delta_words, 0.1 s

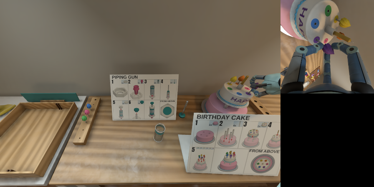R 605 373 464, 19 69 70, 41 -70 58, 25, tips 0 -21 146, 18 11 146, -17 10 146. Base. Head -6 42. Camera 1446, 0 67 74, 100 0 0

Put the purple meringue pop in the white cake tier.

R down 6 tipleft 1 close 16t501507497i489494495m507496497 B500500500
